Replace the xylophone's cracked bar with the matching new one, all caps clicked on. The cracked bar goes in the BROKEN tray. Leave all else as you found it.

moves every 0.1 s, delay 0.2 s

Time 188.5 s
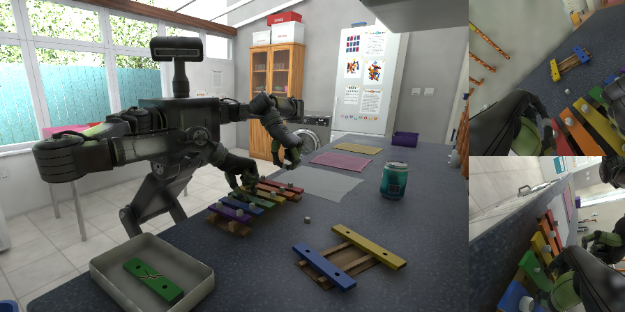C516 R511575413544582463564500577014t515525624i515565625m507544563r490542556l478541551e408536378 L538561429505600494434508575003t518467606i519441609m507455563r490457555l478458551e560525515

Rt500497500i500503500r500499500
hold
Rr500501500
Ri500502500m500499504r500500503l500499502
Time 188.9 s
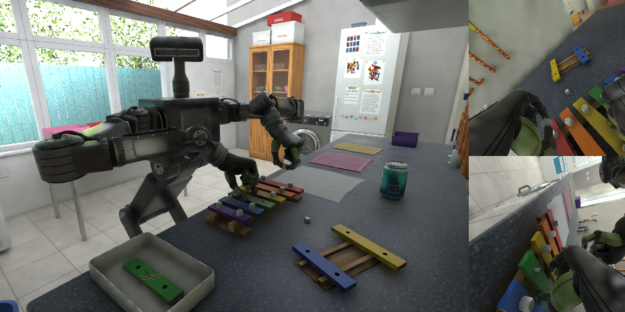C516 R511574412544582463564500577019t515522624i515568625m507544563r490541556l478541551e408536378 L538561429505600494434508575003t518467606i519441609m507455563r490457555l478458551e560525515

Rt500501500m500499507r500499504l500498505
R500497502m500500508r500499507l500499504
R500494502i500502500
R501489502m499500503l501500502
R500483501m499500502r500500502
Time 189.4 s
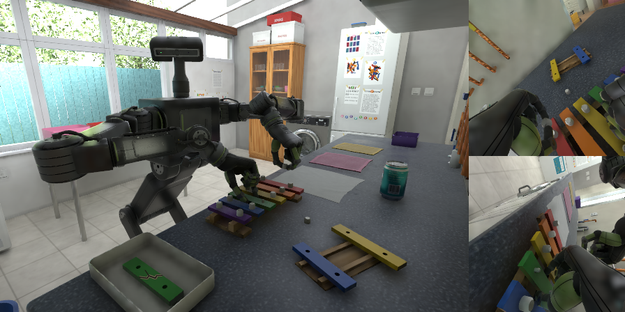C516 R511574413544582463564500577019t515523624i515570625m507543570r490540562l478540555e408536378 L538561429505600494434508575003t518467606i519441609m507455563r490457555l478458551e560525515

R499479499m500500502r500500502 L497500498
R497479497m500500502l500500502 L491503491
R490481489 L484507482
R481485478r500500501l500500502 L478510473
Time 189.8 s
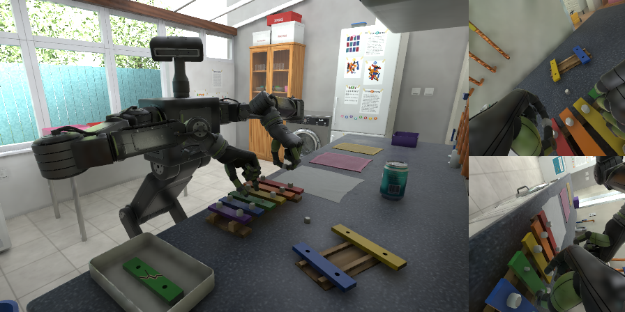C516 R511567412544582463563500577019t515523624i515571625m506543573r490540565l479539557e408533378 L537561428505600493434508575003t518467606i519441609m507455563r490457555l478458551e559525513

R474490468 L474511469e482502465
R471494464 L474512470e480502466
R471496465 L478510473e481504471
R473497468500500501500 L482510479499500500500e483507476
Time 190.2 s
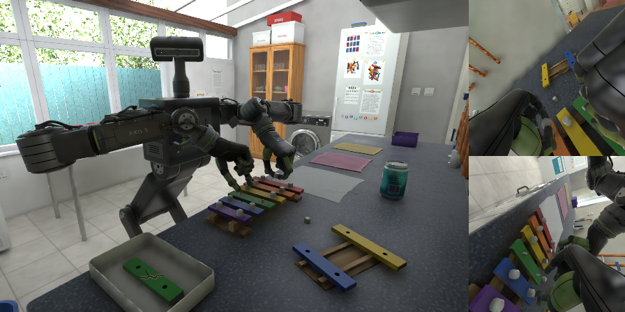C516 R502562401544582463564500577019t515523624i515571625m506543574r490540566l478539559e393531381 L528566416505600494434508575003t518467606i519441609m507455563r490457555l478458551e552527499

R477497472 L486509484e486505482
R481498476 L491508490
R484498481 L495506495
R488497486
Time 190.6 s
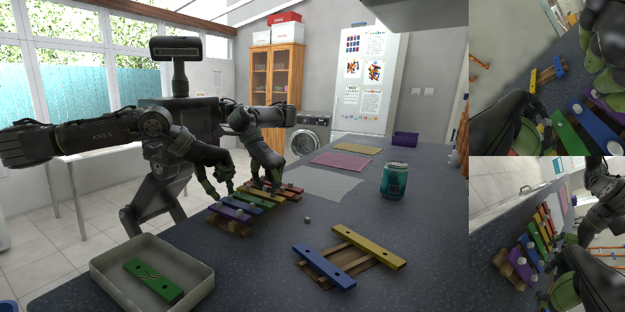C516 R491561387544582464563500577019t515523624i515571625m506543574r490540566l478539559e382531386 L520571406505600494434508575003t518467606i519441609m507455563r490457555l478458551e546529491

R492498492
R496499497
hold
hold
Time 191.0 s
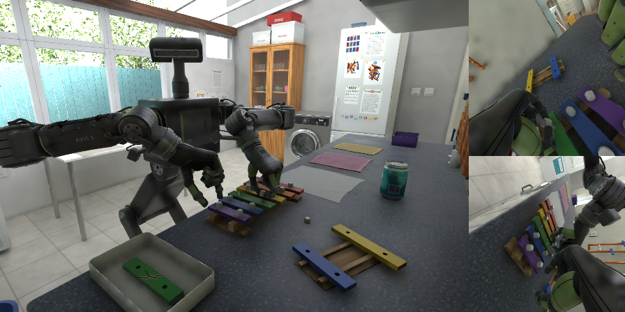C516 R486560381544582464564500577019t515523624i515571625m506543574r490540566l478539559e379531387 L520572405505600493434508575003t518467606i519441609m507455563r490457555l478458551e545529491

hold
Rt504502501i500503501m500500502
Rt528515498i500519500m499500514r500499505l500500501
Rt548535485i502548491m498528545r498509534l500499514
Rt547553468i508560478m497581544r494551553l493521540
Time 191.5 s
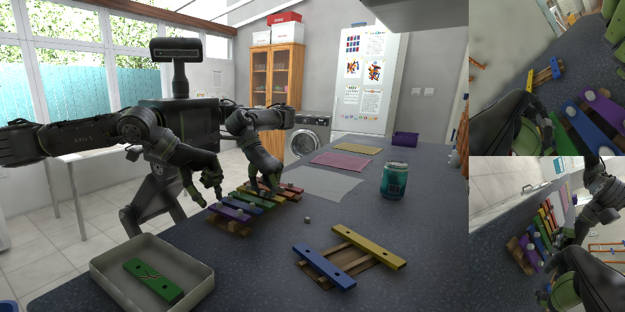C516 R486561381544582463564501577019t523526625i515577626m506542578r490540567l478539559e379531387 L520572405505600493434508575003t518467606i519441609m507455563r490457555l478458551e545529491

Rt520560457i509546476m499601515r493595531l481565537
Rt494549462i509523483m500577486r494588501l479577513
Rt486528479r499550482l487560487
Rt494509493i501499501m501507494l497520489
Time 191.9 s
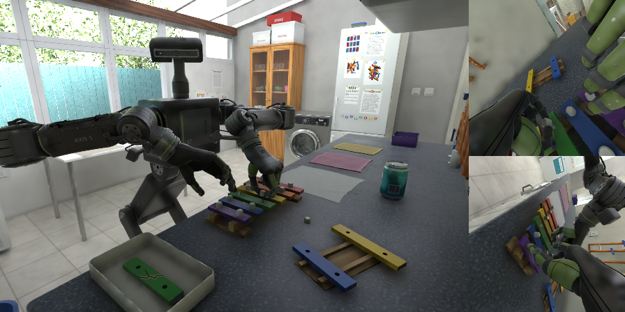C516 R486561381544582463564501577032t568592582i524638603m504640614r483624614l462596603e379531387 L520572405505600493434508575003t518467606i519441609m507455563r490457555l478458551e545529491

Rt497493506i494477518m500478513r501495504l501506495
Rt493478513i490445527m499431515r502455516l503481511
Rt481465512i493423520m501404481r505413496l511441508
Rt470456501i498433506m502425454r506416459l517424480
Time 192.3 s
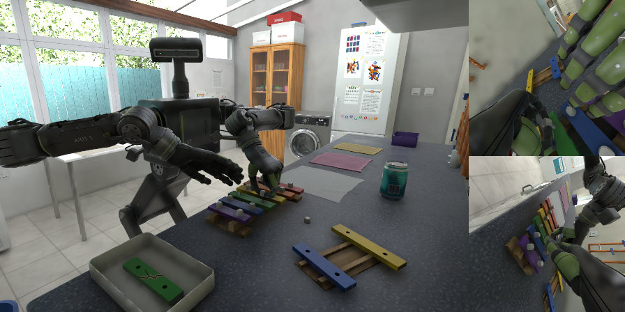C516 R486561381544582463564501577009t557594583i520617619m504618623r484624614l460614593e379531387 L520572405505600493434508575003t518467606i519441609m507455563r490457555l478458551e545529491

Rt473465494i500461497m503467455r506451451l514445459
Rt482479493m501494479l509480462
Rt491489498i500495498m500499494
Rt496498496i501497499m500499497r500500494l501500495
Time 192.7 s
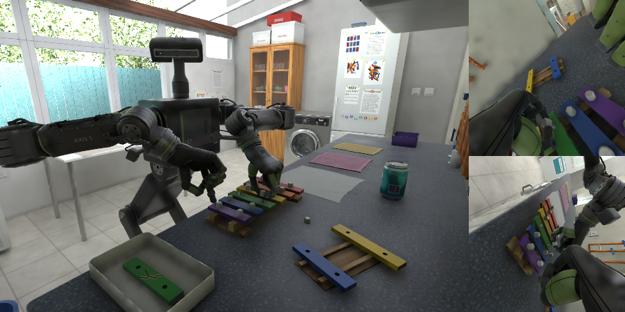C516 R486561381544582463564501577000t527548585i516552626m506544577r490540572l477538565e379531387 L520572405505600493434508575003t518467606i519441609m507455563r490457555l478458551e545529491

Rt497498499m500500498r500501495 L500501502
Rt498499498i500498500 L501505502
L501508502
Ri500499500 L500509502
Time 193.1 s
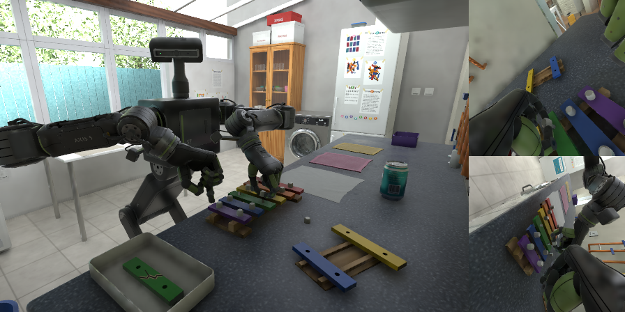C516 R486561381544582463564501577000t521545582i517549625m506544574r490540566l478538560e379531387 L520573405505600493434508575003t518467606i519441609m507455563r490457555l478458551e546530491

L500507501
L500503501
hold
Lt499495497
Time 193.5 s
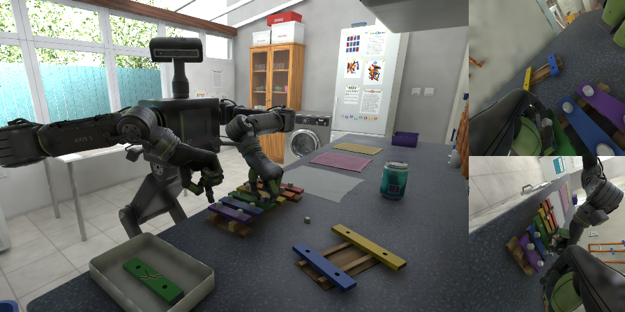C516 R486561381544582463564501577000t521544581i517548625m506544574r490540566l478538560e379531387 L520576405505600493434508575003t518467606i519441609m507455563r490457555l478458551e546532491

hold
Lt499498499i500504498
Lt501500500i500501500
Lt500502500i500498500
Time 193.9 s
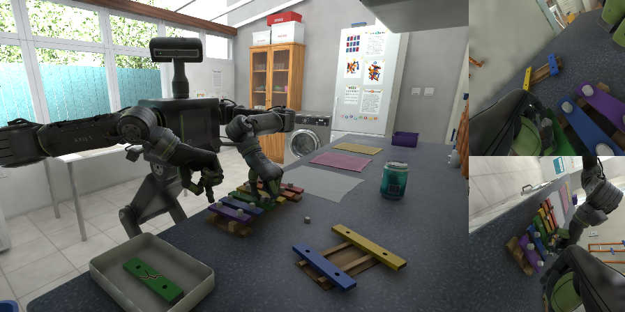C516 R486561381544582463564501577000t521544581i517548625m506544574r490540566l478538560e379531387 L520576405505600493434508575003t518467606i519441609m507455563r490457555l478458551e546532491

Lt500505500i500496500
Lt499509501i499491499m500501503r500501502l500501501
Lm500501506r500502506l501503503
Lt499502500i499495499r500501504l500502504
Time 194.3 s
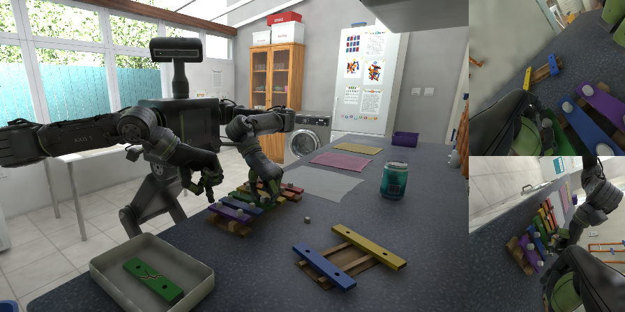C516 R486561381544582463564501577000t521544581i517548625m506544574r490540566l478538560e379531387 L520576405505600493434508575011t518472606i519436609m507456563r490457556l478458551e546532491

Li499499500m500500506r500503504l501501506
Lm499500506r500501505l500501505
Li500501500
L500497501r500499503l500500502
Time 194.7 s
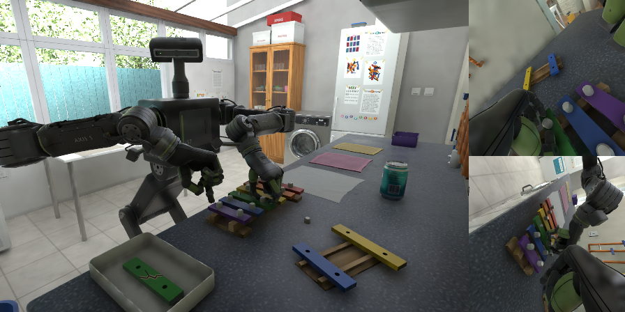C516 R486561381544582463564501577000t521544581i517548625m506544574r490540566l478538560e379531387 L520576405505600493434508575015t517474606i517432608m506457571r490460562l479461557e546532491

L500493501m500500501r500500502
L499488502l501500501
L499485502
L506485500
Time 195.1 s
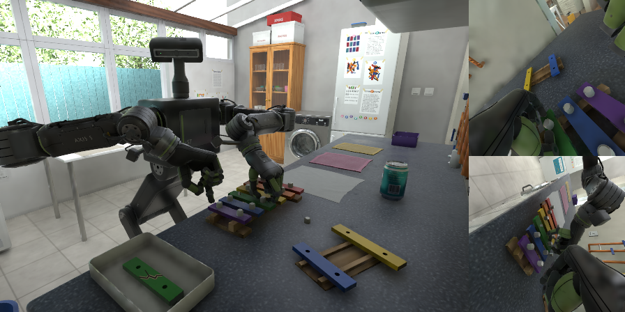C516 R486561381544582463564501577000t521544581i517548625m506544574r490540566l478538560e379531387 L520573405505600493434508575014t517474606i517432608m506457574r490460566l479461559e546531491

L518489496
L531493492
L541496488e504497505
L544500487
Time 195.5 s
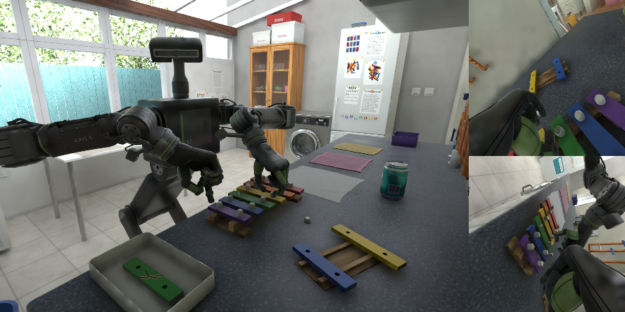C516 R486561381544582463564501577000t521544581i517548625m506544574r490540566l478538560e379531387 L527569403505600493434508575014t517474606i517432608m506457574r490460566l479461559e547529492

L543505488
L533513492
L522519495
L511521498
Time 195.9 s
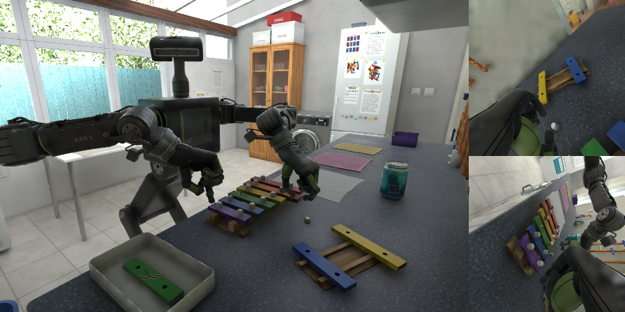C516 R486561381544582463564501577000t521544581i517548625m506544574r490540566l478538560e379530387 L545572397504600494434508575014t517474606i517432608m506457574r490460566l479461559e548531494

L504518500
L500512501
hold
hold
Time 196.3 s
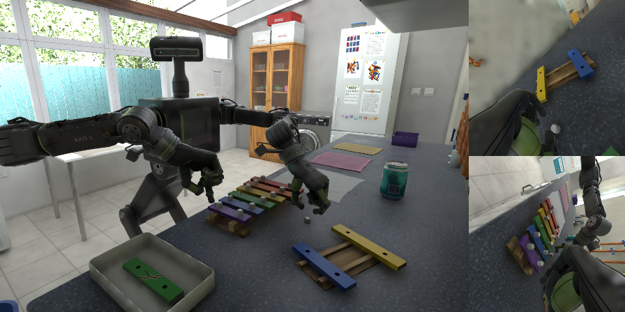C516 R486561381544582463564501577000t521544581i517548625m506544574r490540566l478538560e379530388 L548580396504600493434508575014t517474606i517432608m506457574r490460566l479461559e548535494

hold
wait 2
L500506502
L501514502501500500500e499503500
L501517502e498505498
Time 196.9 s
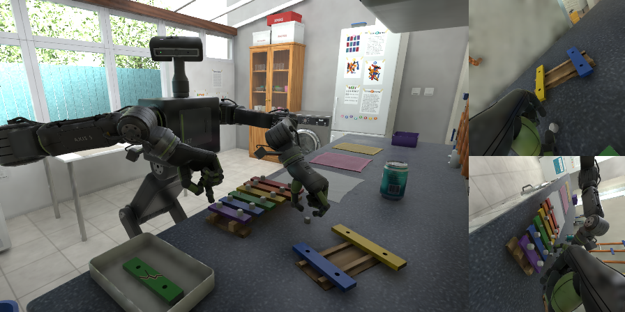C516 R486561381544582463564501577000t521544581i517548625m506544574r490540566l478538560e379530387 L548580396505600493434508575014t517474606i517432608m506457574r490460566l479461559e548536494

L500512501
L499506501
L500502502
hold
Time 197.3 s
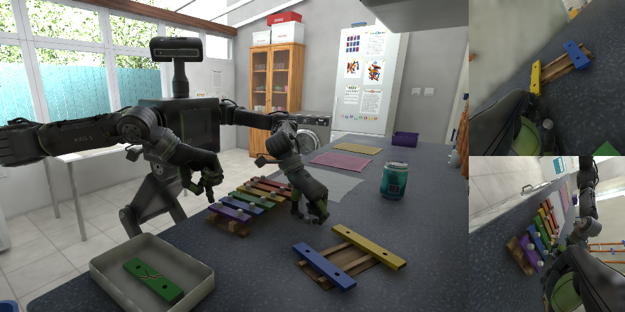C516 R486561381544582463564501577000t521544581i517548625m506544574r490540566l478538560e379530387 L548587397505600494434507575014t517474606i517432608m506457574r490460566l479461559e547538493

hold
Lt500496501i500505500
hold
Li500505500
Lt501497500i501505500
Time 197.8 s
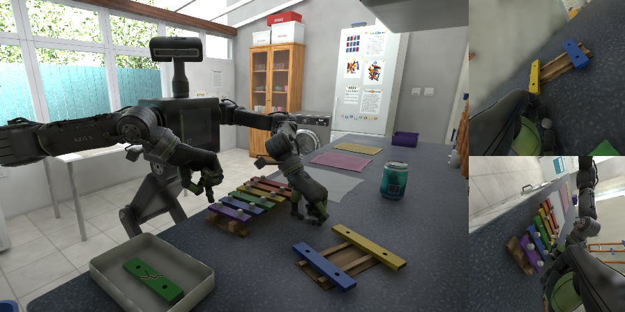C516 R486561381544582463564501577000t521544581i517548625m506544574r490540566l478538560e379530387 L548587397504600494434507575010t517471606i517436608m506457574r490460566l479461559e547538493

Li501505500
Lt500502500i501506499
Lt500504500i500503499
Lt500499500
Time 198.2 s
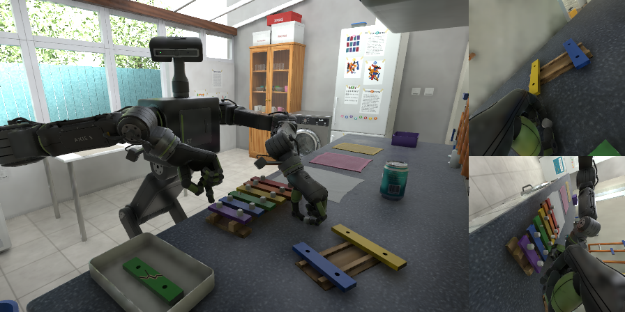C516 R486561381544582463564501577000t521544581i517548625m506544574r490540566l478538560e379530387 L548587397504600494434507575005t518469606i518441608m506457574r490460566l479461559e547538493

Lt500495499i500503498m500500498r500499498l500499498
Lt501493498i501504497m500500497r500500497l500500497
Lt501495498m500500497
Lt500495498i501507497m500500497r500500497l501500498
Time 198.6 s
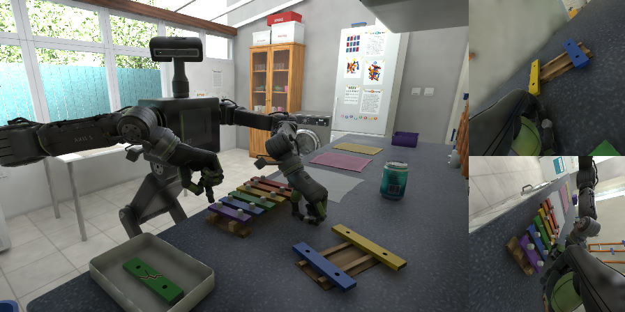C516 R486561381544582463564501577000t521544581i517548625m506544574r490540566l478538560e379530387 L548587397504600494434507575003t518468605i518442608m506457572r491460564l479461558e547538493

Lm500500497r500500497l501499498
Lt500496499m500500497l501499498
Lm500500497r499500497l500500498
hold
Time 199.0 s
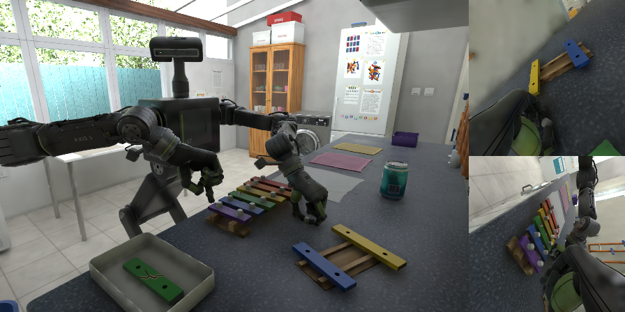C516 R486561381544582463564501577000t521544581i517548625m506544574r490540566l478538560e379530387 L548587397505600494434507575003t518467606i518441608m506457568r491460561l479460555e547538494

L500496501t500496498m500500497r500499497l500500498
L500491501
L499481501
L499471502m500499498r499499499l500499499
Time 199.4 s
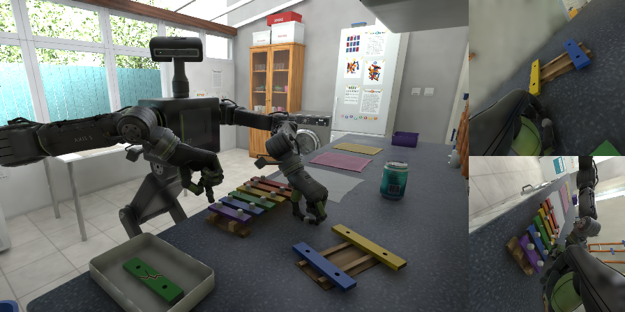C516 R486561381544582463564501577000t521544581i517548625m506544574r490540566l478538560e379530387 L548586397505600494434507575003t518467606i518441608m506456565r490459558l479460553e547537493

L492464505
L480462510
L468470516m500499499r500499499l500499499e502483503
L459484521e501487502
